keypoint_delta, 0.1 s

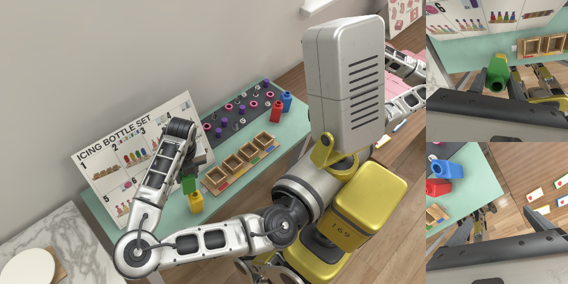R 473 770 855, 0 100 0, 91 0 42, 110. L -76 748 451, -1 100 0, 93 0 36, 42. Base. Camera 947, 0 79 61, 100 0 0

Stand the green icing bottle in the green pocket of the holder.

R500500500 L540511538489500500511500500 B500500500
